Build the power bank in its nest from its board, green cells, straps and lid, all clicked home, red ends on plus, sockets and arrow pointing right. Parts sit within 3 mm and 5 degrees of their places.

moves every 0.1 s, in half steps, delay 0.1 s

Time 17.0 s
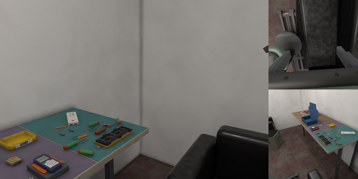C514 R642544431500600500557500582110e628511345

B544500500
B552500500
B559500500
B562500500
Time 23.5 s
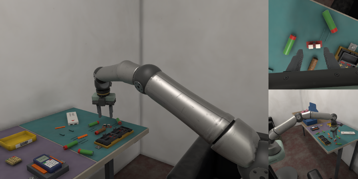C514 R460594493502598517599500486048e510528408

R502500500
hold
R500504500
R503524505
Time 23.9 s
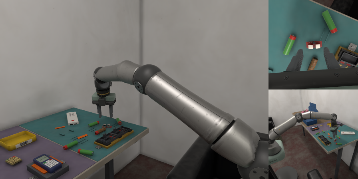C514 R460594493503598517599500486048e510528409

R505542507
R505540505500502502500
R503528503
R502520502
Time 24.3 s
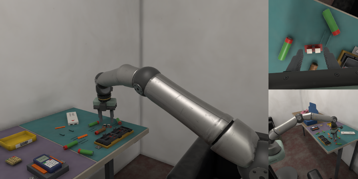C514 R461601494502599517599501485048e509530409

R500516500
R500512500
R500508500
hold
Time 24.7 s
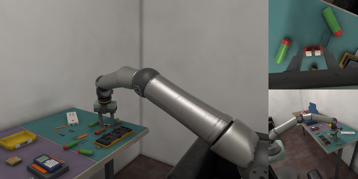C514 R461605495502599517599501485048e509531410

hold
R500500500
hold
R500500500500500500460
R500500500500500500460
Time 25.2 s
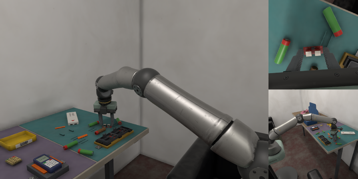C514 R461605494502599517599501485048e509531410

R500500500500500500465
hold
R500496500500498500500
R502482498498492498500
R507466495498482498500
